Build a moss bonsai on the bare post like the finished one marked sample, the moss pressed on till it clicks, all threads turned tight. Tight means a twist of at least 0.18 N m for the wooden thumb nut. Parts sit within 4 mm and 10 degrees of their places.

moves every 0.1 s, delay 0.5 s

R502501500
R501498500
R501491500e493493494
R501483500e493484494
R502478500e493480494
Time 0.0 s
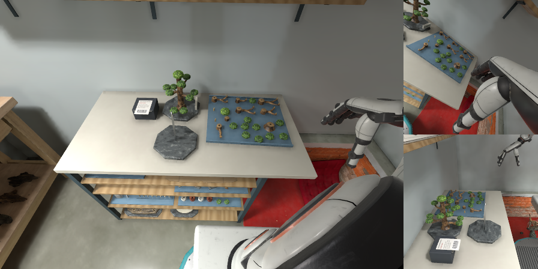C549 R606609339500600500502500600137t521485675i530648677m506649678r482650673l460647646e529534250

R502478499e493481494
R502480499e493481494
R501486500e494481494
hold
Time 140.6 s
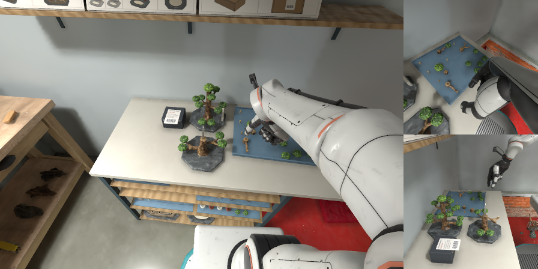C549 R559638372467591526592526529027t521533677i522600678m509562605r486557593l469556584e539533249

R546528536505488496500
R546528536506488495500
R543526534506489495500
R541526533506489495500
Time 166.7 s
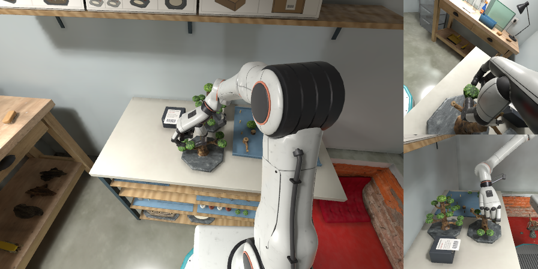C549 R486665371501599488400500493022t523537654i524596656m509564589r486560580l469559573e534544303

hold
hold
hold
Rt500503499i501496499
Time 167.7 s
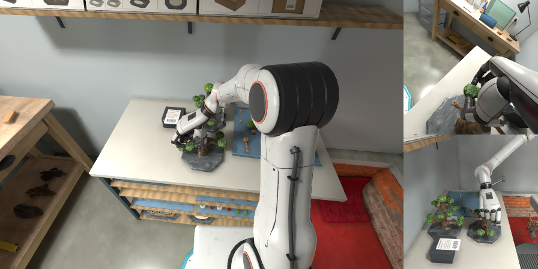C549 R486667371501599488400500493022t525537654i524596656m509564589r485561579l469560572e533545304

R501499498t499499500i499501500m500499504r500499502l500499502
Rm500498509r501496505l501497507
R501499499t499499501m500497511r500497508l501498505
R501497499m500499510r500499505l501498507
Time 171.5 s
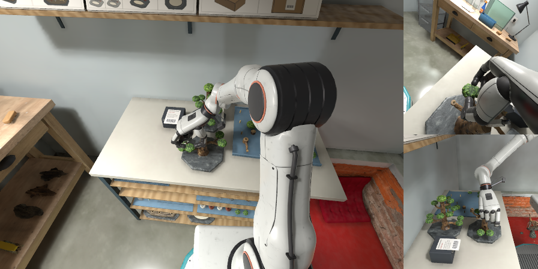C549 R485668372500599488400499494019t524538653i524595654m509563594r486559584l469558576e533545305

R503502497i500501500
Rt500498500i500501500r500500501
R502502498i500501500
Rt500499500
hold
Ri500499500
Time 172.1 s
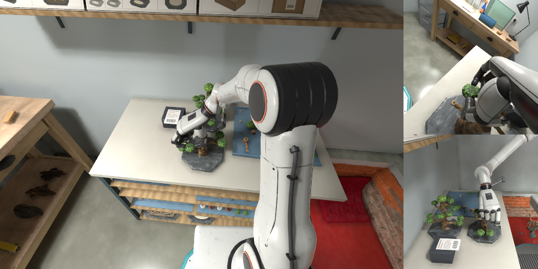C549 R486668372501599488400500494021t524537653i524596654m509563593r486559583l469558576e533545305

Rt500501501i499503502m500499504r500499504l501499503
Ri499502502m500499512r500498510l501498509
Rt500504501i500499501m500499509r500498507l501499506
Rm500500501r499500500l501500500
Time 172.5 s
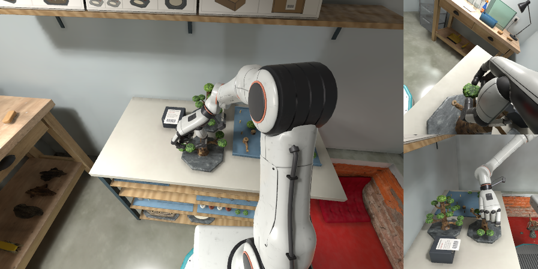C549 R486669371501599488400500493024t524536653i524598654m509563594r486559584l469557576e533545305

Rm500500495r500500496
Rr500500496l501501496
R501498498m500500496r500501496l501501497
R501496498m500500496l500501497
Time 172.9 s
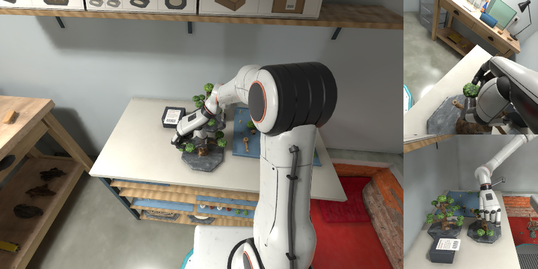C549 R486669371501599488400500493022t524537654i524599656m509562603r486557592l469556583e533545305

R500495499t500502499m500501497r500501497
R500494499i500498500m500501498r500501498
R501494499
R501493498t501503499
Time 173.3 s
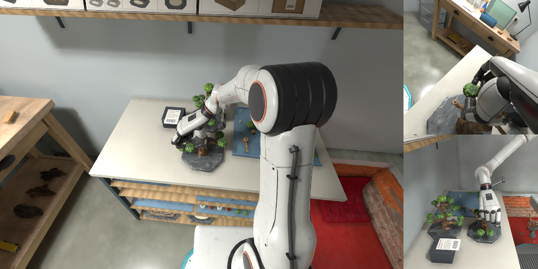C549 R486668371501599488400500493021t524538654i524599656m509562598r486558587l470557578e533545305

R500493498
R500495499
Rt500502500
R501499499i500499500
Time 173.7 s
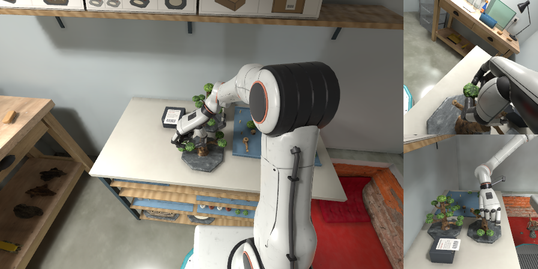C549 R486666371501599488400500493022t524537654i524598656m509563595r486559584l469557576e533544304

hold
Ri500498500
Rt500502499i500498499
R501501499t500501500i500499500
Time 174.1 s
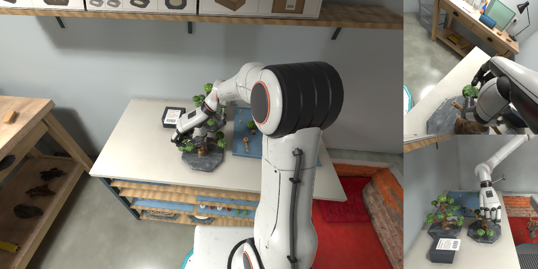C549 R486665371501599488400500493019t524540654i524597656m509563595r486559584l469557576e534544303

R501503499t501500500i500501500
Rt500499500
R501498499t500498500i500502500
R501494499t498492502i499505503m500499504r500499503l500499502
R501490499i499504502m500499507r500501505
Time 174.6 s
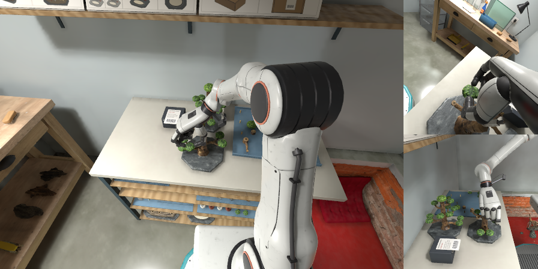C549 R486665371501599488400500493019t524540654i524597656m509563595r486559584l469557576e534544303

R495488489t499494502m500500508r500500505l500500502
R485487473m500500506r499501504l501500502
R499489470500503500500t500499500m500500504l501500502
R529494481501506500500t500499500r500500503l500500502
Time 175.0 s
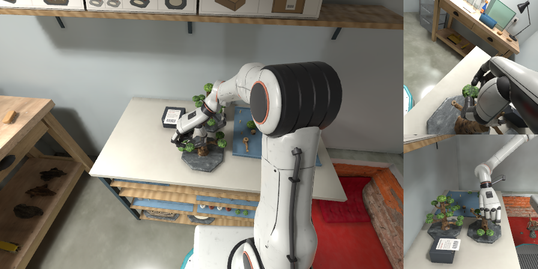C549 R486665371501599488400500493021t524539654i524598656m509563595r486559584l469557576e534544303

R550498490501508501500l500500502
R555500492500509501500r500499502l500500502
R556500493500509500500l501500502
R555500493500508499500r500499501l501500502
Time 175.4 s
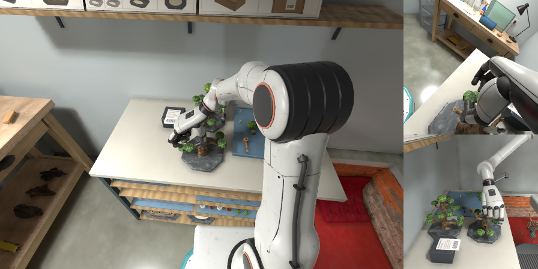C549 R483660364501599488400500494029t523532657i523602658m509562604r486559590l469557579e534539294

R556500493501508498500r500499501
R560500493501509498500l500499502
R563501494500510498500
R565503496500510498500
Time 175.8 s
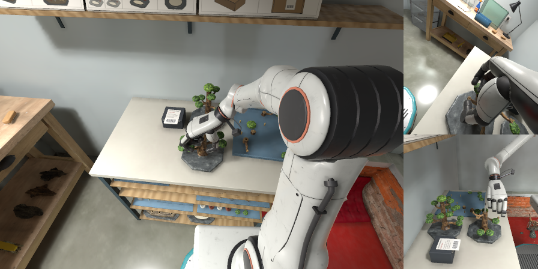C549 R503660360498599490400499507030t523531656i523602658m509562605r486559592l469556582e541536286

R566507500500510498500l501500500
R566509504501510498500
R563511508501510497500
R563514511500510497500
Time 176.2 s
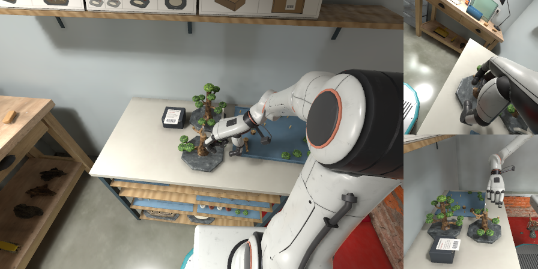C549 R527660358497600493402498520030t523531657i523602658m509562605r486557594l469556584e546535281

R561516514500510497500
R561518517501510497500
R559519519502510498500
R560519519502511497500
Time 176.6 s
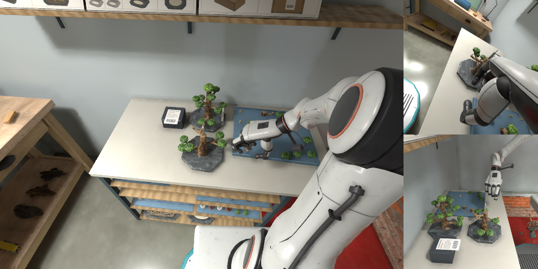C549 R555663359496600495407498536030t523531657i523602658m509562605r486557594l470556584e555537285

R559518518502511497500
R559518519502510497500
R559519519502510497500
R557518518502510497500
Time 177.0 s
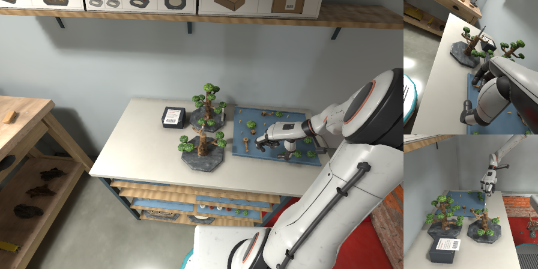C549 R581670367496600496413499549030t523531657i523602658m509562605r486557594l470556584e569544294

R549515515502509497500
R539512512502507497500
R523507507502504498500
R509502502501502498500
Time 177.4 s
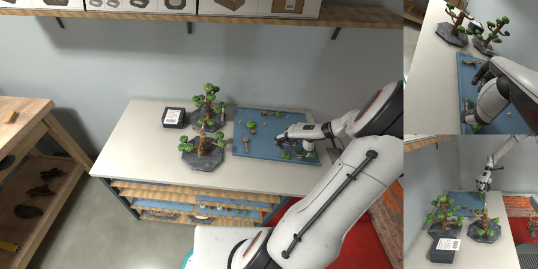C549 R607678376497600498422499563030t523531657i523602658m509562605r486557594l470556584e583555301

hold
R499499499
hold
hold
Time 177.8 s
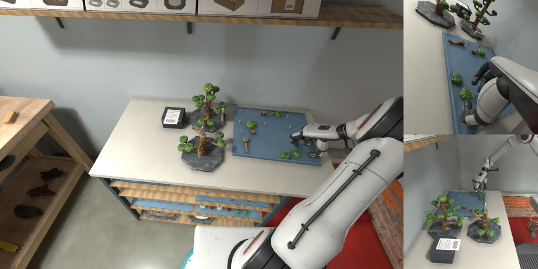C549 R626684382498600499430499571030t523531657i523602658m509562605r486557594l470556584e591564304

R499499500
R498499500
hold
hold
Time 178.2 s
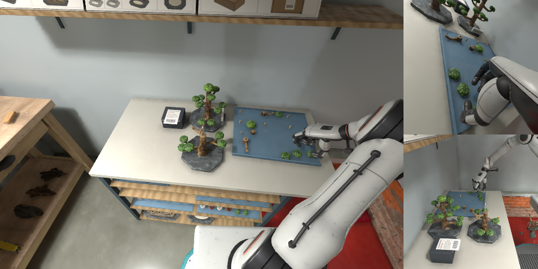C549 R627685383500600500430500572030t523531657i523602658m509562605r486557594l470556584e591564304

R498500499
R494504501
R489510503
R488517503
R490521502
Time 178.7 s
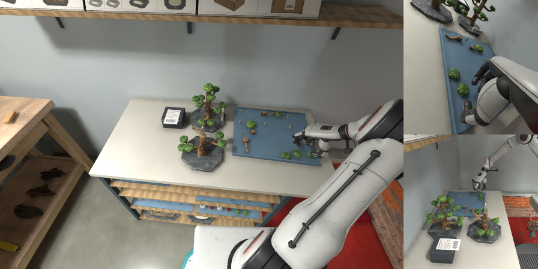C549 R627685383500600500431500572030t523531657i523602658m509562605r486557594l470556584e591564304

R494519500
R498513500
R499509499
R499505499
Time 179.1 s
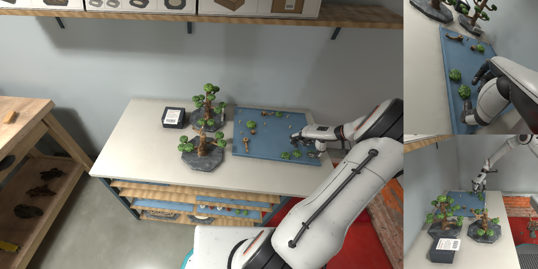C549 R623689384500600500430500572030t523531657i523602658m509562605r486557594l470556584e590565306

R500504498i500501501
hold
Ri500501501
hold
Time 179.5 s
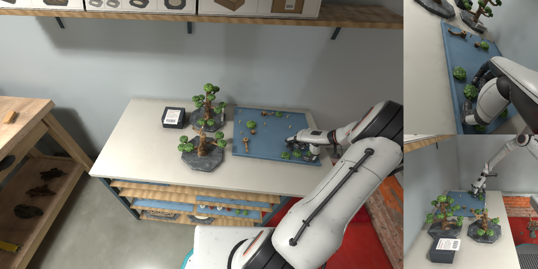C549 R622696385500600500431500572030t523531656i523601657m509562605r486557594l470556584e592568308

Rt500503499i500498500
Rt500505499i500495500
hold
Ri501495500
R500503498i501495500
Rt500500499i500499500
Rt501502499i500499500m500500499r500500499l500500499
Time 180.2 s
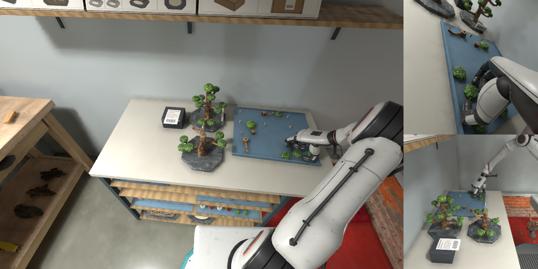C549 R622696385500600500431499572029t523532656i523601657m509562605r486557594l470556584e592568308

Rt501504499i500498500m500500495r500500496l501500496
hold
Ri500497500m500500495r500500496l501501496
Rm500500496r500500496l501501496
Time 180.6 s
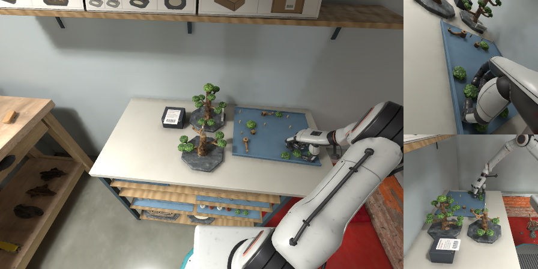C549 R622696385499600500431499572023t523535655i524597656m509562605r486557594l470556584e592568308

Rm500500496r500501496
Rm500500496r500501496l500501497
R499500498t500504499i500496500m500500496r500501496l500501497
R496488499500501499500t500507498i501494499m500500496r500501496l500501497
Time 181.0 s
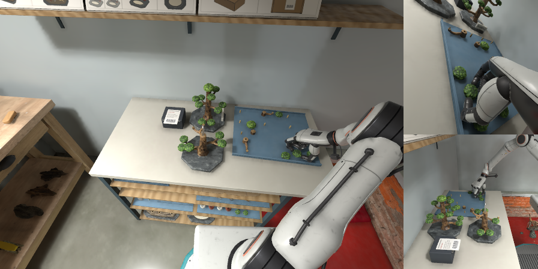C549 R622696385500600500431499572022t524536654i524597655m509562600r486557590l470556581e592568308

R491475500499503499500i501493498m500501496r500501497l500501497
R477465503496508497500t500507498i501493498m500501497r499501497
R462463505494514495500t501507498m500501497r499502498l500501498
R452462507493518494500m500501498r499502498
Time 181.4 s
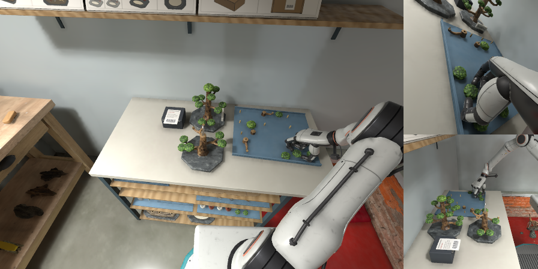C549 R622696385500600500431500572022t524537654i524597655m509562595r486558585l470557577e592568308

R450464507492518495500i501493498
R451466508493518497500
R454467508494517498500
R455468506494517498500
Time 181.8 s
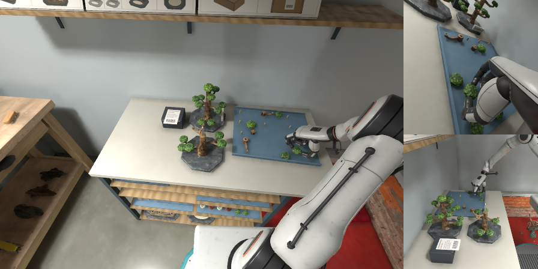C549 R615686385502600496438504578021t523537654i524596656m509563591r486559581l469558573e580555304

R456470505495516499500
R453472503497516500500
R452476500497517500500
R451481496498517500500
